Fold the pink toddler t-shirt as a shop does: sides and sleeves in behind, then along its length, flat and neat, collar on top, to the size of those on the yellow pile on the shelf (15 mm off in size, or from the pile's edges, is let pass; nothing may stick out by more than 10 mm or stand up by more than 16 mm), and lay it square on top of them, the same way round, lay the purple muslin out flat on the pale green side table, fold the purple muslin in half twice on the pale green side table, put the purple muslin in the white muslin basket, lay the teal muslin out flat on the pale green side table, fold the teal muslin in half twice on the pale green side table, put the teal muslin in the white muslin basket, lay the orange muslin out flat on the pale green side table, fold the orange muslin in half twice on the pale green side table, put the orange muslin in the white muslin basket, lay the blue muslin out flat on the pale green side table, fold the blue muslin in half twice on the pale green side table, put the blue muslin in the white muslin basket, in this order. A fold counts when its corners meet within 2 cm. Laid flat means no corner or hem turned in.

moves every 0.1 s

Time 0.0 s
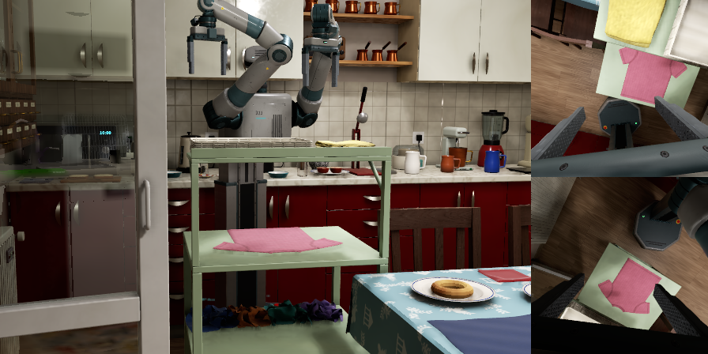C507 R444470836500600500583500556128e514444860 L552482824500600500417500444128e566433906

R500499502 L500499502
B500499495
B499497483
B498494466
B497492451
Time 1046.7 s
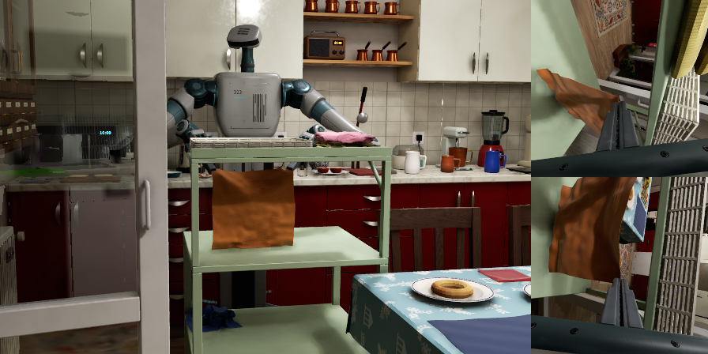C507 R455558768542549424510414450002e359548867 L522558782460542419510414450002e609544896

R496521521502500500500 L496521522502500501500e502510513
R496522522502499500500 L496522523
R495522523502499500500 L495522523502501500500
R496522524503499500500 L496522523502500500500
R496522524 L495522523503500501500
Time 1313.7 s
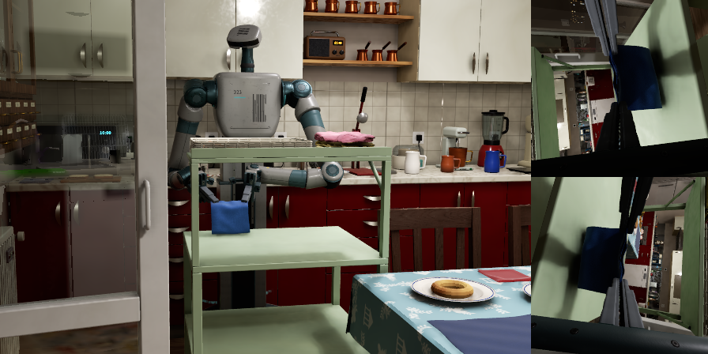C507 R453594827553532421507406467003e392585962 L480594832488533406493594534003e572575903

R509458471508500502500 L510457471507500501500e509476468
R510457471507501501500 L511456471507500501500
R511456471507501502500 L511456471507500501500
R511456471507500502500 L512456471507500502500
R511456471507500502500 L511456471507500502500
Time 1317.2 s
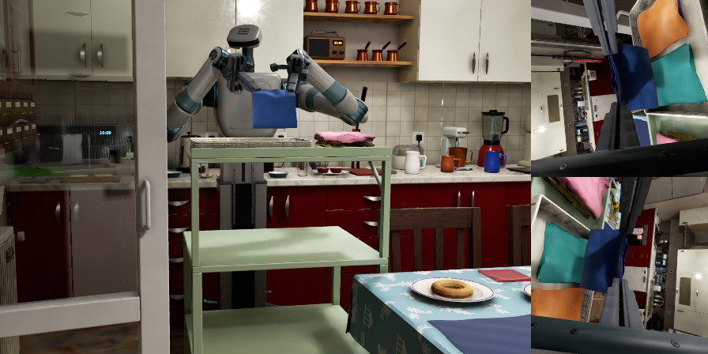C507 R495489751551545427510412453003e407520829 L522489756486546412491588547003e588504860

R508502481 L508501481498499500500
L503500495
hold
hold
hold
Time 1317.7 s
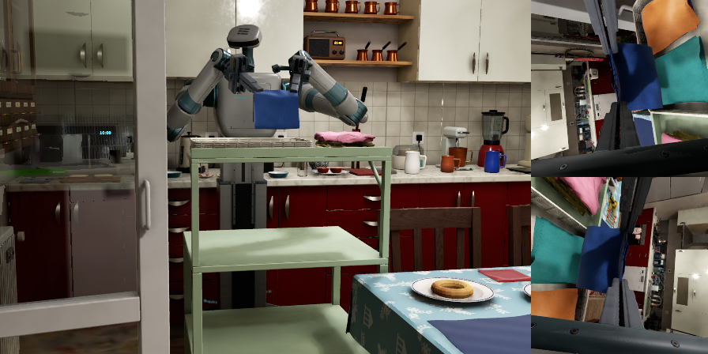C507 R496489748551544426510412454003e409519828 L524490753487544411490588546003e587505859

R501500500
hold
L499499501
hold
hold
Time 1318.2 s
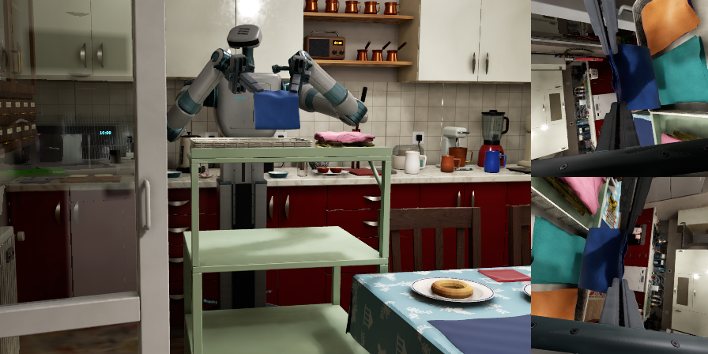C507 R496490747551544426510412454003e410519828 L524490753487545411490588546003e587505859

hold
hold
R501503495 L501503495
R502508489 L502508489500501500500
R503512484 L502512483
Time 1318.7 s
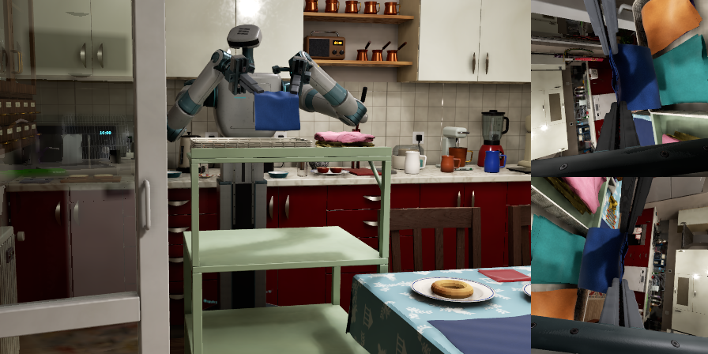C507 R497491745551544426510412454003e410520828 L524491751487545412490588546003e587505859

R503514481 L503514481
R503514481 L503513481
R503514481e509506501 L503513482
R503514482500500499500 L503513482
R503513482 L503513482
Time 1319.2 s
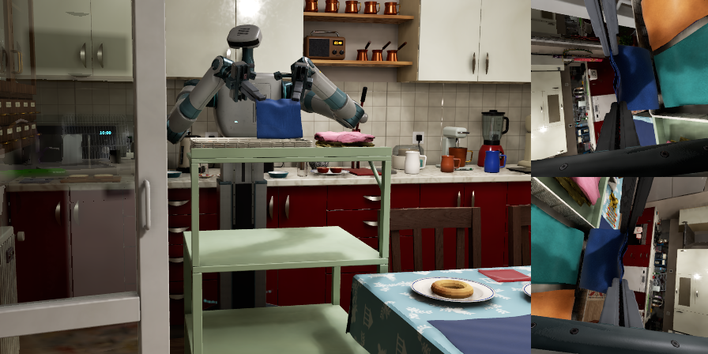C507 R498497737552544427510412454003e412521828 L525497742486545412491588546003e584507858

R503513481 L504513482
R503513482 L503513483500500500500
R502515489501500500500 L502515490502500501500
R500516498503500501500 L500516498504500501500
R499517505505500501500 L499517505505500501500
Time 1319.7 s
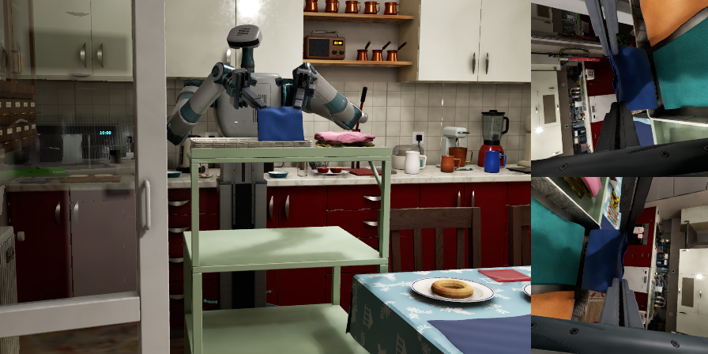C507 R499504731552545427510413452003e414522829 L526504737486547413490587548003e582508858

R498517508506500502500 L498516508506500501500
R498517510506500501500 L498517510506500501500
R498518512506500501500 L498518512506500501500
R498519514506500501500 L498519514505500501500
R498519515505500501500 L497519515505500501500
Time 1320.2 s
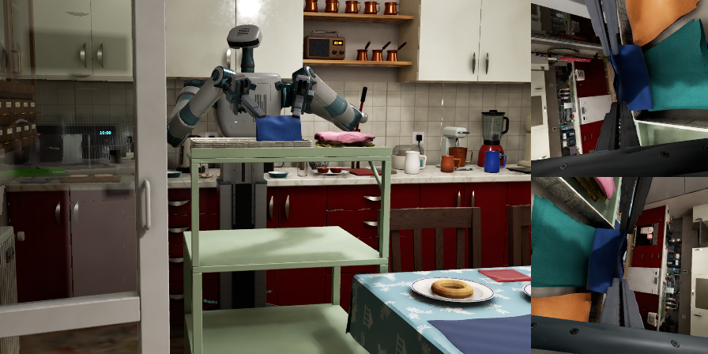C507 R498511735551552431511417445003e413525830 L525511741485553417489583555003e582511858

R498519516505500502500e500511505 L497520516505500501500
R497519516505500502500 L497519516506500501500
R497518517506500501500 L497518517506500501500
R496518518506500501500 L497518518506500501500
R496518518506500501500 L496518519505500501500
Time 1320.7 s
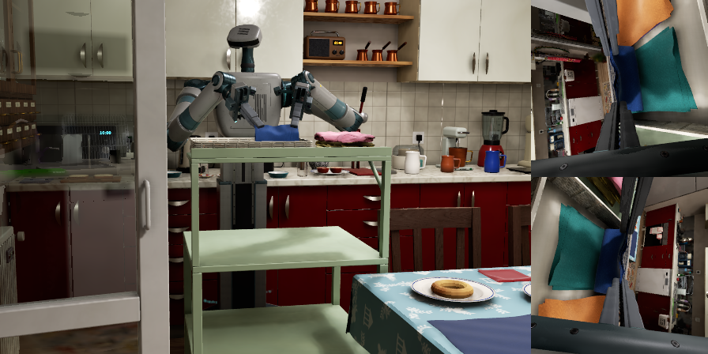C507 R497519742550557435512421439003e411529832 L524519747485559421488578561003e584514860

R496517519505500501500 L496517519505500501500
R496517519505500501500 L496516519505500501500
R496517520505500501500 L497516520505500501500
R496516521505499501500 L496517521505500501500
R496515523504499501500 L496516523504500501500
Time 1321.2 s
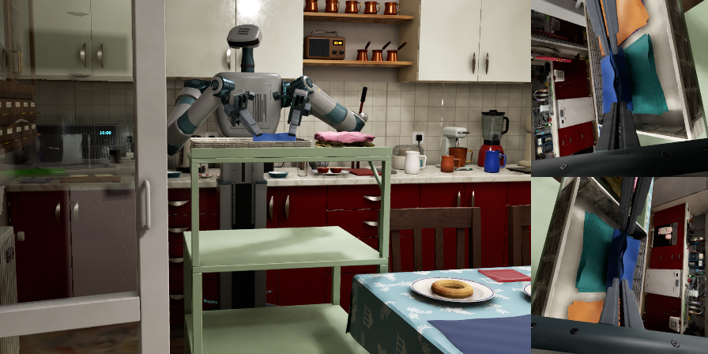C507 R495526749549562439513426434003e408533834 L522526755484564425486574566003e586518862

R496515524504500501500 L495515524504501501500
R496513523503500501500 L495513523
R497509517 L497510517
R498505510 L498505510502500500500
hold
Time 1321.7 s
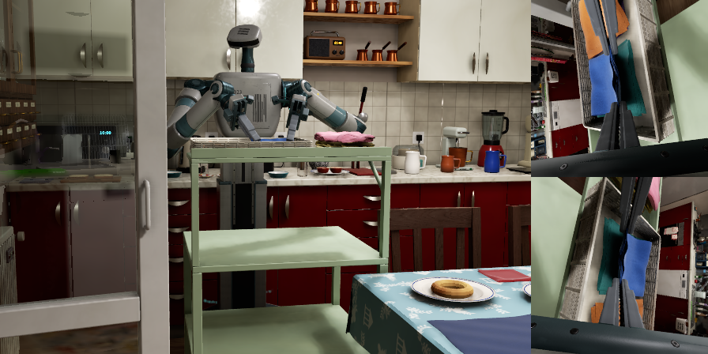C507 R494531756549565441514428432003e405537836 L521531761483566427486572568003e588522865

hold
L500499501500500500500
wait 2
L500498502
R499498502 L500498502
hold
L500498502
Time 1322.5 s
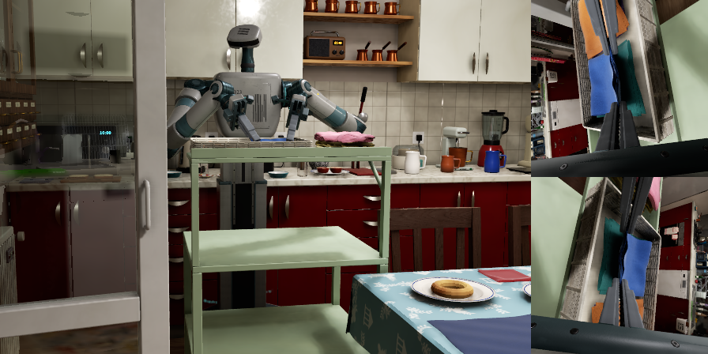C507 R494531756549565441514428432003e405537836 L521531761483566427486572568003e588522865

hold
hold
R500500504 L500501504
R499501506e503505502 L499502506
hold
R500501504 L499501504
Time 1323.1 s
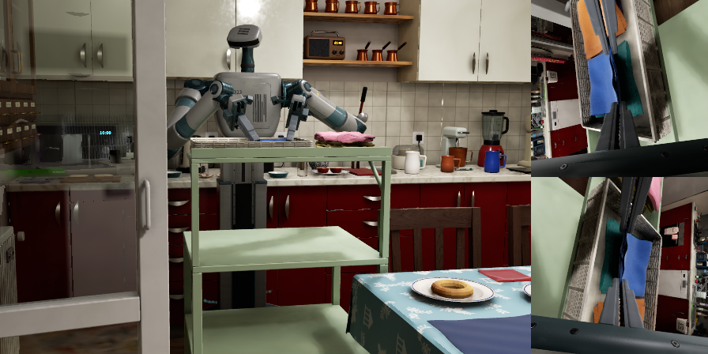C507 R493531757549565442514428432003e405538837 L521531762483566427486572568003e588522865

hold
hold
hold
hold
hold
R500498502500500500512 L500498502500500500512
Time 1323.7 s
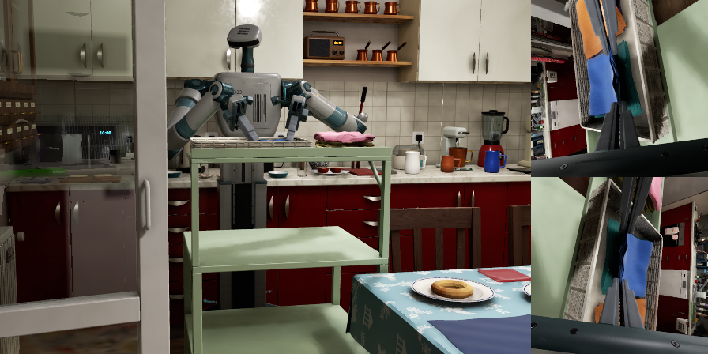C507 R493532757549565442514428432003e405538837 L521532763483566427486572568003e588523865

R500497501 L500497501
R500496500 L500496500
R500496499
R500497500
L500498501
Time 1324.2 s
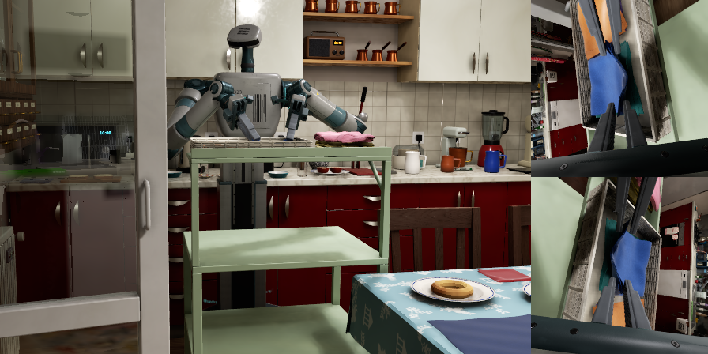C507 R493531757549565442514428432015e405537836 L521531762483566427486572569015e588522865

hold
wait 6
R498496506 L500496506
R497492511501500500500 L500492511
R496489515 L500489515501499500500
R496487516501500501500 L499487517
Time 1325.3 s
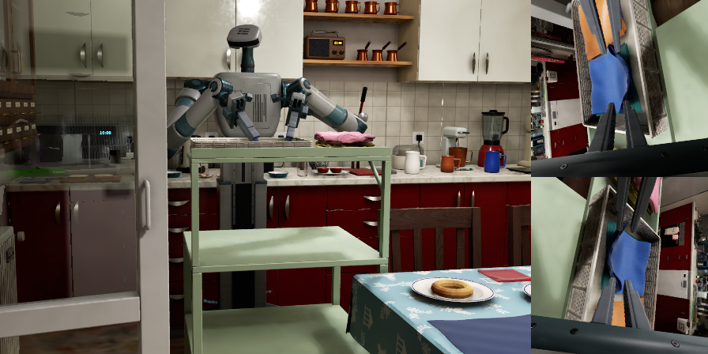C507 R493529759549565442514429431015e404537836 L521529765483567427486571569015e589521865

R495485515502500501500 L499484516502499501500
R495482513503500501500 L500482515502500501500
R494480513503500501500 L501480514503500501500
R495478513503500501500 L500479514
R495478513503500501500 L500478514503500500500
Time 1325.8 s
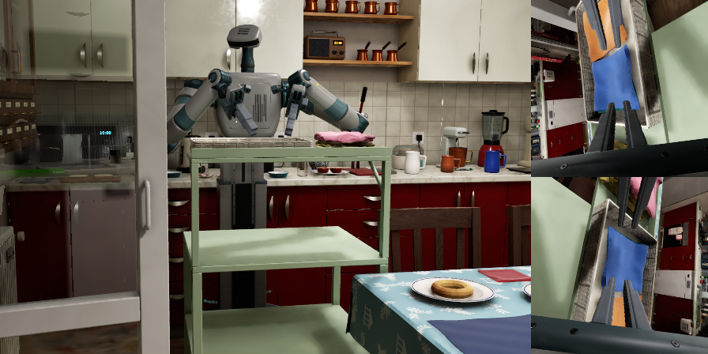C507 R491522765548568444515431429015e403533834 L521522771483569429485569571015e590518864

R495478512503500501500 L500478514503500500500
R495480510504500501500 L501479511504500501500
R496480507505500501500 L501481509505500501500
R496481505506500501500e509484492 L501481506506500501500
R497481505506500501500e510483492 L502481506507500501500
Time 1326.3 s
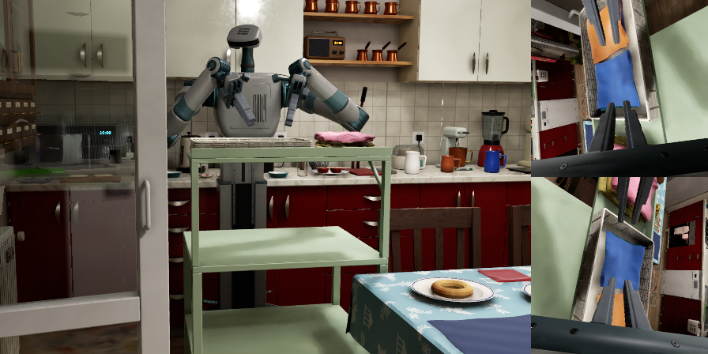C507 R489514767547572449515436425015e404526831 L521514774482573434484564575015e590512862

R497482505506500501500e506481492 L502481506507500501500
R497482505506500501500e503476491 L502482506506500501500
R498487504 L501487505504500501500
L500492503
hold
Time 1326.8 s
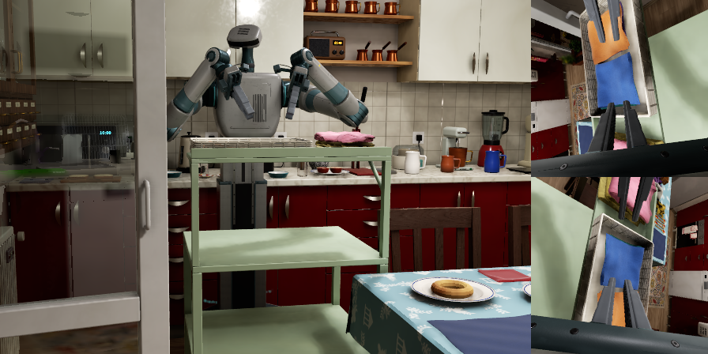C507 R488509768546575453516441421015e405519829 L522509776481577439483559579015e589506860

R500498501
hold
hold
R493497512499500500540e489500502 L506496514499498497540
R486496523498500500540e474497504 L511494526498496495540
R480494532496500500540e465500507 L516492536498495492540
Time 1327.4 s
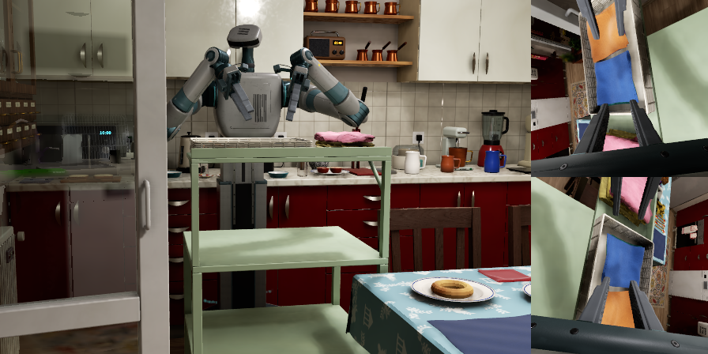C507 R486509770546575453516440421051e402519829 L523508778484577438483560578053e590505861

R478494535496500499539e466500508 L516491540498494491537e519486509
R478494535496500499500e463496509 L517491540498494491500e524474510
R478495534497499499500e462495510 L518492540498494491500e528463513
R477498536497499500500 L521496542498493491500e530458516
R476502538497499500500 L523499547499493491500e529456518
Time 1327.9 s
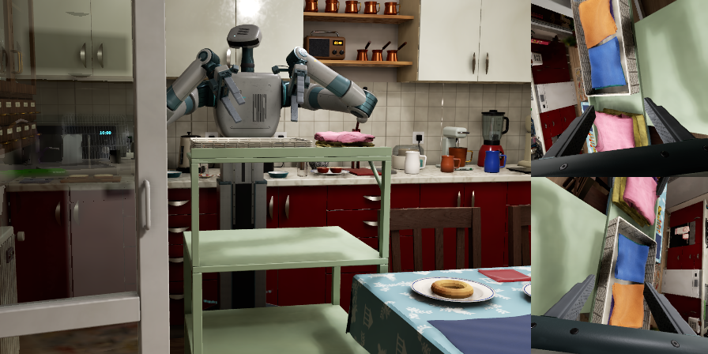C507 R477506784547571448515435425090e387518833 L530505794499575434484565574090e600495866

R474505540497500499500 L525501550499492490500e527455519
R474506541496500499500 L525502552499492490500e525454520
R474506541496500499500 L525502551499492490500e519453519
R475505538 L523502549499492491500e515454518
R482504528498500500500 L517501535500494493500e509467512
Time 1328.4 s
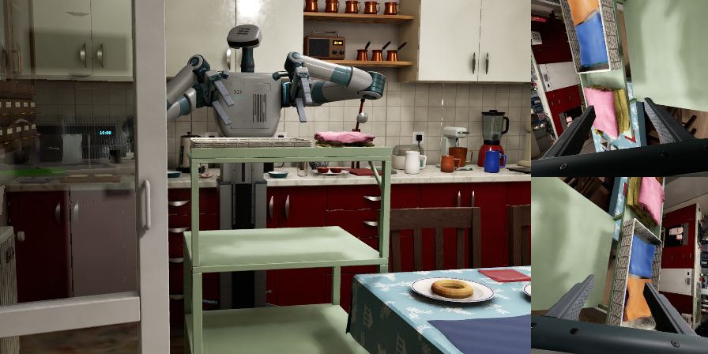C507 R467509800548568444514431429090e374522840 L539506813516572432486570570090e610477873

R490502516
L504500508
hold
L501500501
hold
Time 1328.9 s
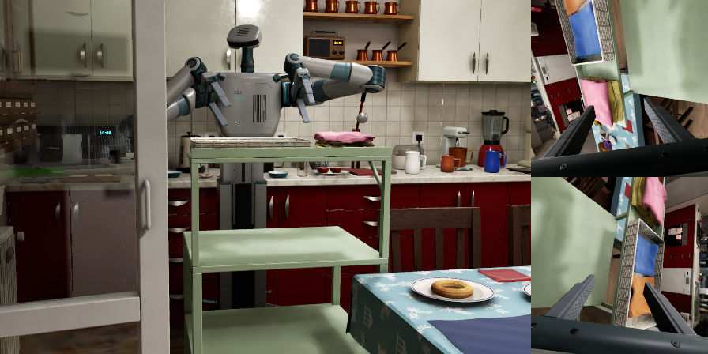C507 R464510803548567444514431429090e371522842 L542507818521572433486570570090e610472875

hold
hold
hold
hold
hold
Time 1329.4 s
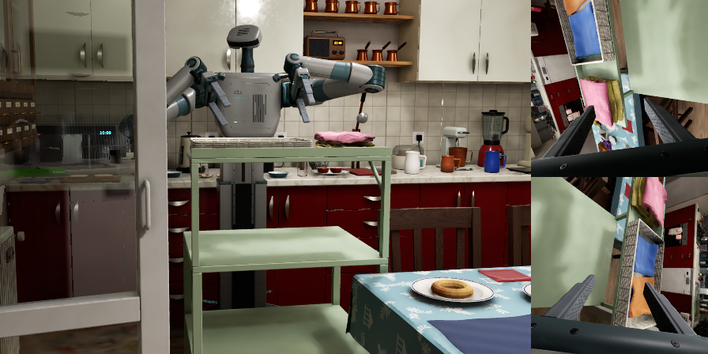C507 R464510803548567444515431429090e371522842 L542506818521572433486570570090e610472875

hold
hold
hold
hold
hold
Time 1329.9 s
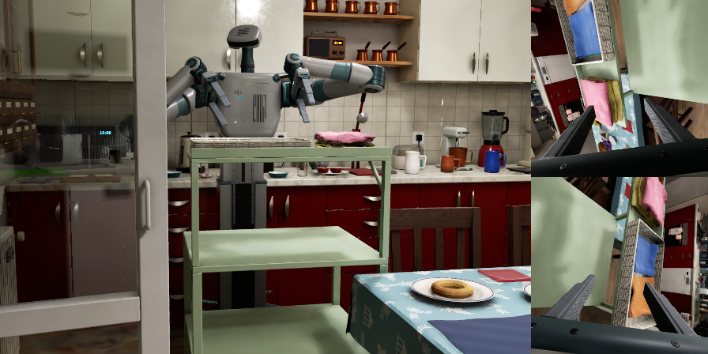C507 R464510803548567444515431429090e371522842 L542507818521572433486569570090e610472875

hold
hold
hold
hold
hold
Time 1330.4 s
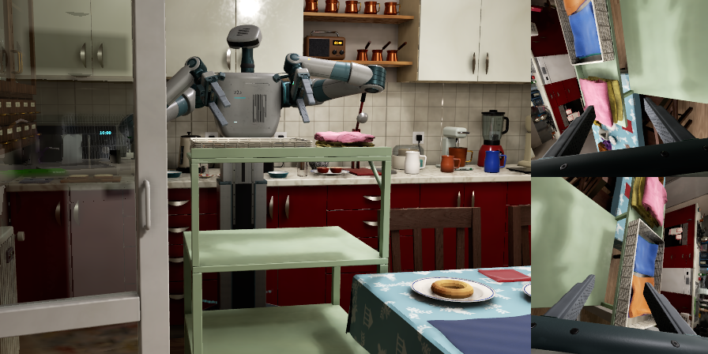C507 R464510803548567444515431429090e371522842 L542507818521572433486569570090e610472875

done
